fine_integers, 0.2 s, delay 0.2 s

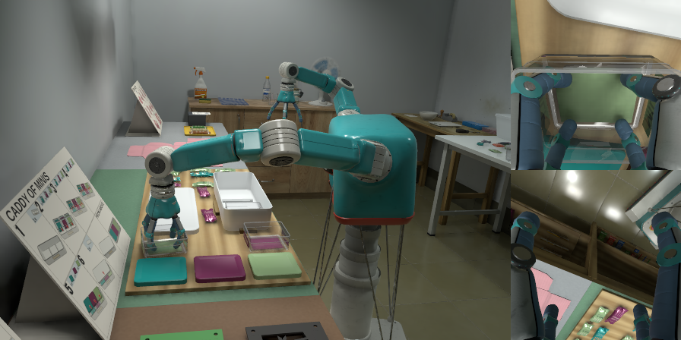R 333 -441 993, 1 0 -100, 0 100 0, 126, tips 0 -73 123, 72 0 123, 0 72 123, -72 0 123. L 584 482 813, 0 0 -100, -30 -95 0, 65, tips 0 40 123, 39 0 123, 0 -39 123, -39 0 123. Base. Camera 252 1431 1323, 10 -95 -30, -99 -12 5
33333,-44126,99320,-17,31349,2,12610,0,-7256,12321,7237,0,12328,0,7239,12327,-7238,0,12328,58419,48164,81340,-31023,4707,-3,6528,0,3972,12325,3894,0,12311,0,-3896,12318,-3860,0,12347,0,0,0

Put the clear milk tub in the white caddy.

33342,-44127,99317,-17,31348,3,12610,0,-7253,12323,7235,0,12329,0,7235,12329,-7235,0,12329,58433,48122,81682,-31024,4701,-6,10600,0,6003,12287,6186,0,12213,0,-6188,12214,-5965,0,12240,23,0,-3
